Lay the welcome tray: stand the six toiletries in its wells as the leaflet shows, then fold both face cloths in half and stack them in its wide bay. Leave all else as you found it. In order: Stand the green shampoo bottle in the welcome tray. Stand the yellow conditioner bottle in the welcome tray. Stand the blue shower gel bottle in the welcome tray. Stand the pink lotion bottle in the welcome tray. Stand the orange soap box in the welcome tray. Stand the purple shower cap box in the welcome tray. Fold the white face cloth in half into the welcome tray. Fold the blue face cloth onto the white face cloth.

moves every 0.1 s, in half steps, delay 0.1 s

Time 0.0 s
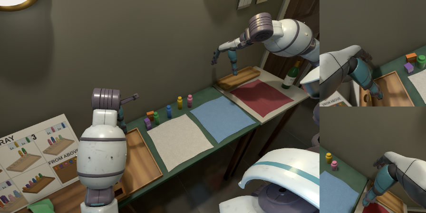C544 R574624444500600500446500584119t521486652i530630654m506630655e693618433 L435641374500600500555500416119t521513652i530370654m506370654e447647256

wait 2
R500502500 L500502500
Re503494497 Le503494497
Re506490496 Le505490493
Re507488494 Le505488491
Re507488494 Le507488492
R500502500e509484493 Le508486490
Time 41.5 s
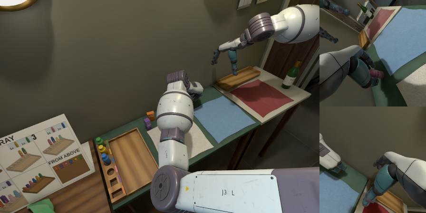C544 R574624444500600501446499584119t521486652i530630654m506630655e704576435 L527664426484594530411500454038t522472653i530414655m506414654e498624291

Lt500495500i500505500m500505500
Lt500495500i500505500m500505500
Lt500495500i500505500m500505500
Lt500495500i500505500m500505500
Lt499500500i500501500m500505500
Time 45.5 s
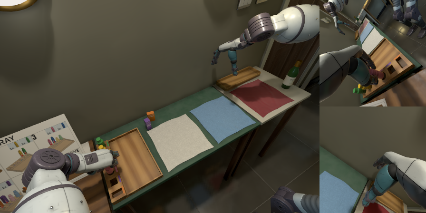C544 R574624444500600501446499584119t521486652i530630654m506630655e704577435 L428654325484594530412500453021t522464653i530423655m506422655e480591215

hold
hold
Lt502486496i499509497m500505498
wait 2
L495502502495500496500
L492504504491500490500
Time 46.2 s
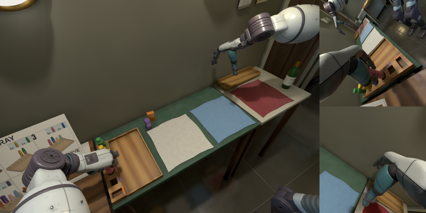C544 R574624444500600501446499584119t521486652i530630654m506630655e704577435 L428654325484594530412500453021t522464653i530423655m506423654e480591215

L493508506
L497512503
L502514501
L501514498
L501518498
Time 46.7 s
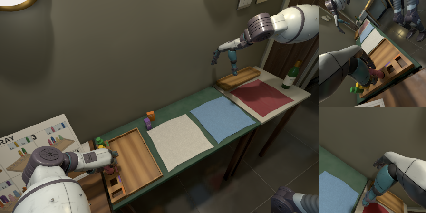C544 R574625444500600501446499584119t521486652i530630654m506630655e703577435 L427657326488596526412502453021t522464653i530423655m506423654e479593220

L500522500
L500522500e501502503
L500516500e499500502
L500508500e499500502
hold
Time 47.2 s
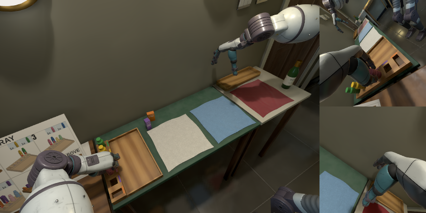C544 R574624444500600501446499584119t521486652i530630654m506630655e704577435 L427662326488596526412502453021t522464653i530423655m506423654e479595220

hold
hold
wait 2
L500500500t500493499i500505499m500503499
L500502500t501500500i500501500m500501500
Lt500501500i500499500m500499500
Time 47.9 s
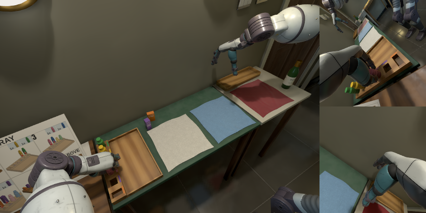C544 R574624444500600501446499584119t521486652i530630654m506630655e704576435 L427662326488596526412502453022t522465653i530423655m506423654e479595220

hold
Lt500500499i500499500m500498500
L500496500i500498500m500498500
L500476500t500504500i500494500m500494500
L499450502t499509500i500490500m500491500
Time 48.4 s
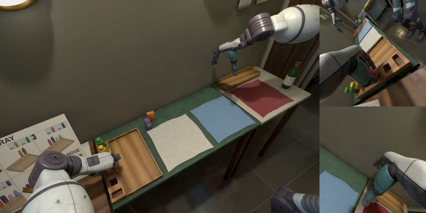C544 R574625444500600501446499584119t521486652i530630654m506630655e704576435 L427662326488596526412502453026t522467653i530421655m506421655e479595220

L505422508t499511501i500489500m500489500
L513410522t499511500i500489500m500488500
L526428550502504501500t500510500i500489500m500489500
L540460576504508501500t500511500i500489500m500489500e488506538
L549490593504510501500t500511500i500489500m500489500e490520550
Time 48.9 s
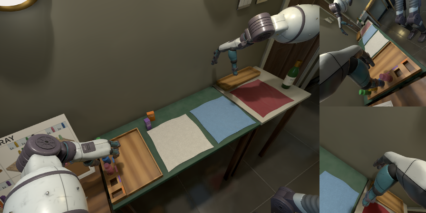C544 R574624444500600501446499584119t521486652i530630654m506630655e704576435 L431643333488595528411502454058t521481653i530404655m506403655e477591223

L550502597506508502500t500512500i500489500m500489500
L550508595506508502500t500508500i500492500m500491500
L550506595505508504500t500504500
L553508594505508504500
L552510596506508502500
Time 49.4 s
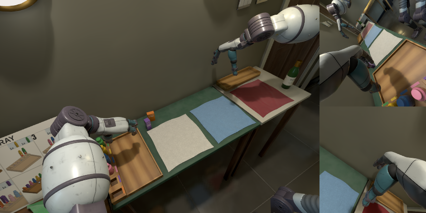C544 R574624444500600501446499584119t521486652i530630654m506630655e703577435 L443644356488594532408501461083t521494653i530391655m505390655e476597236

L550508595506506502500e502522569
L550510595506506502500e504518570
L550506595506508502500
L551510593505508504500
L551508593505508504500
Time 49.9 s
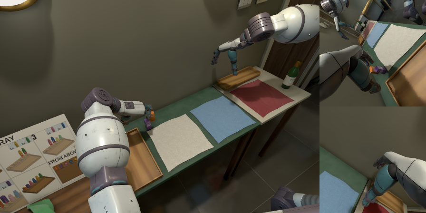C544 R574624444500600501446499584119t521486652i530630654m506630655e703576435 L457646382489592536405501467084t521494653i530391655m505390655e477604255

L549508588506506502500
L539504574506506502500
L528506551
L514500526
L504500508
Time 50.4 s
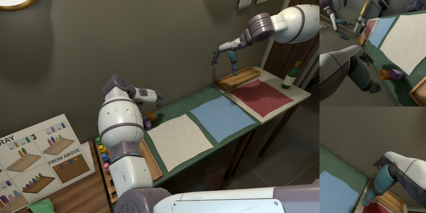C544 R574625444500600501446499584119t521486652i530630654m506630655e703576435 L469648403489591540404500473084t521494653i530391655m505390655e481608273

hold
hold
hold
L501522498500502500500t500498500m500502500
L501546496t500495500i500504500m500505500
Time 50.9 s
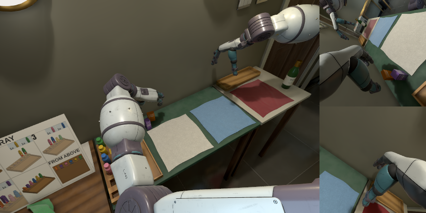C544 R574624444500600501446499584119t521486652i530630654m506630655e704576435 L469648404489591541404500473084t521494653i530391655m505390655e481608274

L501564496e510518495
L500562500t500495500m500505500
L500560500t500496500i500504500m500505500
L502550501t500496500i500504500m500505500
L500528500t500496500i500504500m500505500
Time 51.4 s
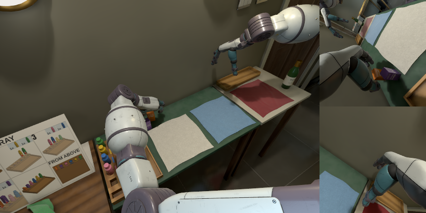C544 R574624444500600501446499584119t521486652i530630654m506630655e704577435 L470664403489591540404500474071t521488653i530396655m506397655e485613274

Lt500496500i500505500m500505500
Lt500496500i500505500m500505500
Lt500496500i500505500m500505500
Lt500496500i500505500m500505500
Lt500496500i500506500m500505500
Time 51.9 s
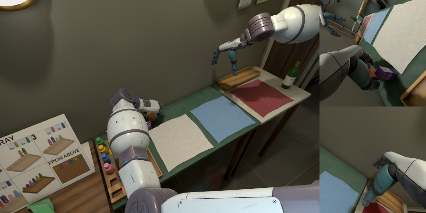C544 R574624444500600501446499584119t521486652i530630654m506630655e704576435 L470667403489591541404500474059t521483653i530402655m506404655e485614274

Lt500496500i500506500m500505500
Lt500496500i500506500m500505500
Lt500496500i500506500m500505500
Lt500496500i500506500m500505500
Lt500495500i500506500m500505500
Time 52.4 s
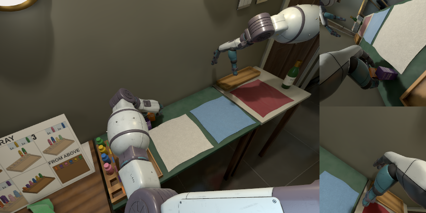C544 R574624444500600501446499584119t521486652i530630654m506630655e704577435 L470667403489591541404500474045t521477653i530411655m506412655e485614274

Lt500495500i500506500m500505500
Lt500495500i500506500m500505500
Lt500499500i500502500m500501500
Lt500493499i500504499m500501499
L500496500t501487497i500507497m500503498
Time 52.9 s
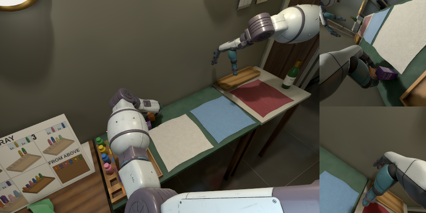C544 R574624444500600501446499584119t521486652i530630654m506630655e704577435 L470666403489591541404500474037t521475654i530417655m506417655e485614274

L500478500t501483497i500510497m500504498
L500452500t501485497
L501422498t501485497i499511498m500506499
L499404491
L491406471e473464469
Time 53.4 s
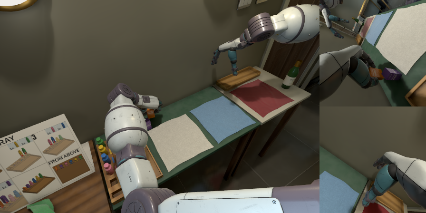C544 R574624444500600501446499584119t521486652i530630654m506630655e704577435 L470657403489591541404500474035t521473653i530418655m505417654e483611273

L484424445500498500500
L475456418500496500500
L470486402501494498500
L468506395501494498500
L470512395500494500500
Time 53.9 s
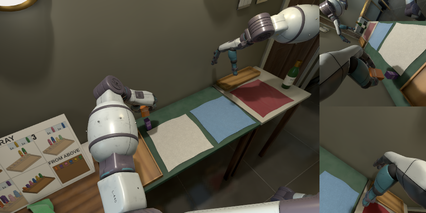C544 R574625444500600500446499584119t521486652i530630654m506630655e704577435 L465641387487590541404500471035t521473653i530418655m505418655e478604257

L469512397500494500500
L469512397498494499500e504472401
L469512397498494499500e506466402
L469512397500494500500e509464405
L470514395501494498500
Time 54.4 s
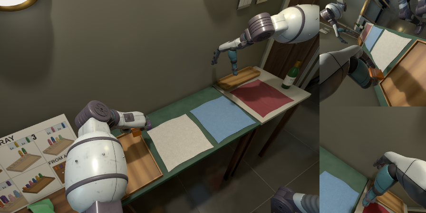C544 R574624444500600501446499584119t521486652i530630654m506630655e704576435 L456643359484590540406499465035t521473653i530418655m505418655e478599230

L470512395501494498500
L469512397498494499500
L469512397498494499500
L469512397500494500500
L469512397500494500500e517430425
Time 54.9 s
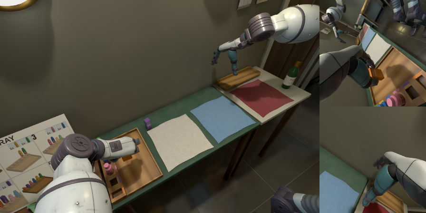C544 R574624444500600501446499584119t521486652i530630654m506630655e704577435 L448647332482590539409500459035t521473653i530418655m505418655e482587206

L469512397498494499500e513420435
L470514402498494499500
L478524426
L487534455500498500500
L495534479
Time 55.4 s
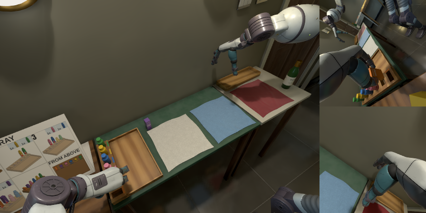C544 R574624444500600501446499584119t521486652i530630654m506630655e704576435 L440650306480590538411499455035t521473653i530418655m505418655e486569190

L498526493498498499500
L500514500
hold
hold
hold
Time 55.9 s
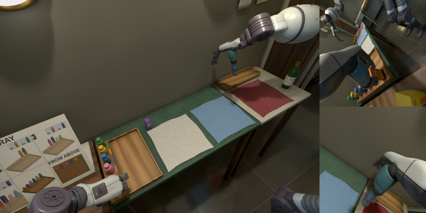C544 R574624444500600501446499584119t521486652i530630654m506630655e704576435 L439656304480591537411500454035t521473653i530418655m505418655e486571190

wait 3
L499500496503500499500
L498502493504500495500
L499506496
L500510500
L501510503
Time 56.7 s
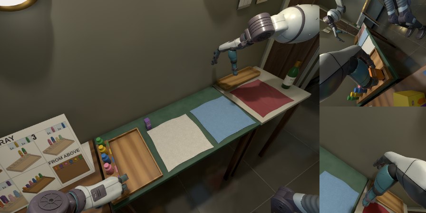C544 R574624444500600501446499584119t521486652i530630654m506630655e704576435 L439657303482590539411502454035t521473653i530418655m505418655e487572190

L501506503
L501506504
L500508506
L501510503
L500510500
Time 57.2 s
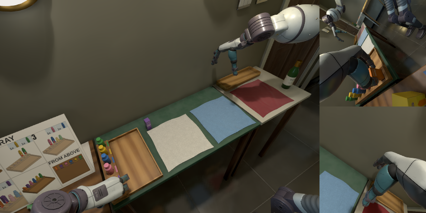C544 R574624444500600501446499584119t521486652i530630654m506630655e704576435 L439659304482590539411502454035t521473653i530418655m505418655e487574191

hold
hold
hold
hold
L501510498500498500500
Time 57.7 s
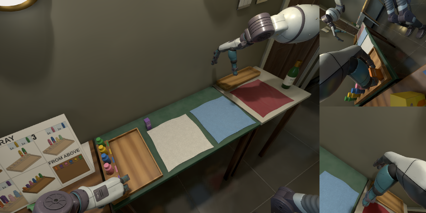C544 R574624444500600501446499584119t521486652i530630654m506630655e704576435 L439660304482590539411502454035t521473653i530418655m505418655e487575191

L499518496
L499518497
L500514500
L500508500
hold
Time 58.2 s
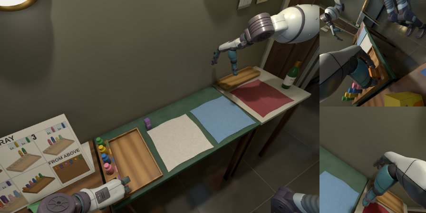C544 R574624444500600501446499584119t521486652i530630654m506630655e704576435 L439664303482590539412502453035t521473653i530418655m505418655e487577191

hold
hold
L500502500t501488498i500508498m501504499
L500504500t500496499i500503499m500501499
Lt500501500i500499500m500499500
hold
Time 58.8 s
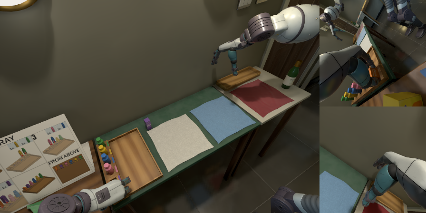C544 R574624444500600501446499584119t521486652i530630654m506630655e704576435 L439665303482590539412502453036t521474653i530418655m505417655e488578191

Lt500501500i500499500m500499500
L500496500i500499500m500499500
L500476500t500503500i500497500m500497500
L501452503t500506500i500492500m500492500e493458491
L505428517t500508500i500489500m500489500
L512420538498500499500t501509500i500488500m500488500
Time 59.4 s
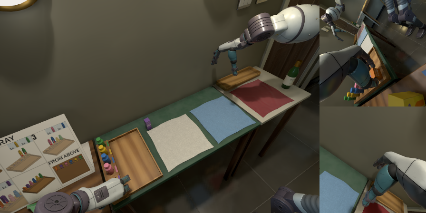C544 R574624444500600501446499584119t521486652i530630654m506630655e704576435 L439660304482590539412502453044t521477653i530413655m505413655e487574190

L520440567494498498500t501510500i500489500m500489500
L526470591493496495500i500492499m501492499
L528490604493496495500t500503500
L527496606491498495500
L529498607491498497500t500498500i500499500m500499500
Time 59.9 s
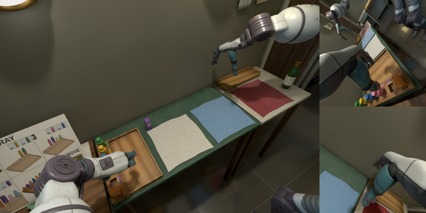C544 R574625444500600501446499584119t521486652i530630654m506630655e704576435 L445647322483593534413502451071t522489653i530398655m506398654e483581199

L531500607492496497500
L532500605492496497500
L530500605493496495500e483540594
L530500605493496495500
L530500605492496497500
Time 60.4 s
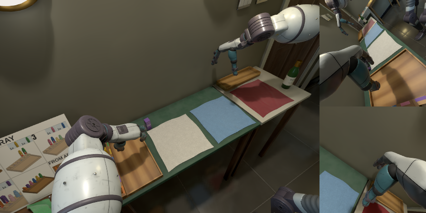C544 R574624444500600501446499584119t521486652i530630654m506630655e703576435 L453647350486596526414501448070t522487653i530397655m506397654e479596224

L532500605492498497500
L530498605492498497500
L531500603492496497500
L528500598494496498500
L524500579494498498500
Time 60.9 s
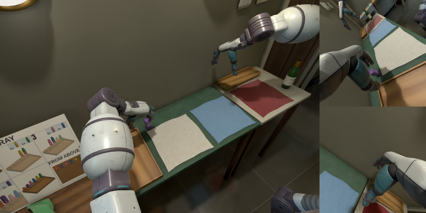C544 R574624444500600501446499584119t521486652i530630654m506630655e703576435 L462648377489598518416500446070t522487653i530397655m506397654e477603252

L517500557496498499500
L508500531
hold
hold
hold
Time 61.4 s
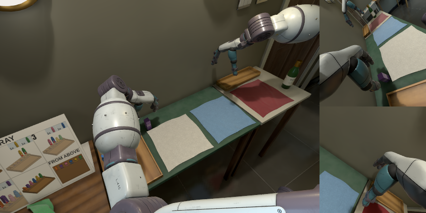C544 R574625444500600501446499584119t521486652i530630654m506630655e703576435 L466648390490598514417500445070t522487653i530397655m506397654e478605266

hold
hold
L501520498t500497500i500504500m500503500
L499540496t500495500i500505500m500505500e503508497
L501556496i500505500
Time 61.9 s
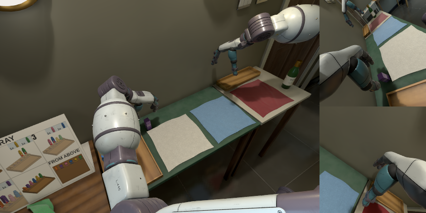C544 R574624444500600501446499584119t521486652i530630654m506630655e704576435 L466649390490598515417500445069t522487653i530397655m506397654e479605266

L500556500501500498500t500496500i500505500m500505500
L502554501t500496500i500505500m500505500
L500544500500500500500i500505500m500505500
L500524500t500496500i500505500m500505500
Lt499496500i500505500m500505500
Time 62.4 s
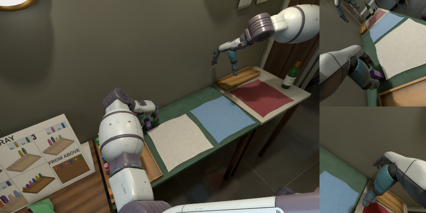C544 R574625444500600501446499584119t521486652i530630654m506630655e704576435 L466663390491599515417501445055t522480653i530406655m506405654e481610266

Lt499496500i500505500m500505500
Lt500496500i500505500m500505500
L500502500t500495500i500505500m500505500
Lt500495500i500505500m500505500
Lt500495500i500505500m500505500
